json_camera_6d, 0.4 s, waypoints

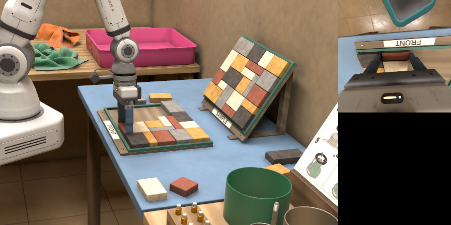R -128 34 1582, -1 96 28, -32 -27 91, 81. Camera 661, 5 -93 -37
{"arm": {"position": [-0.128, 0.034, 1.582], "rotation": [-0.948, 0.081, -0.309, -0.319, -0.272, 0.908], "gripper": 0.081}}

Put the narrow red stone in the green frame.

{"arm": {"position": [-0.127, 0.036, 1.579], "rotation": [-0.947, 0.081, -0.309, -0.320, -0.271, 0.908], "gripper": 0.081}}
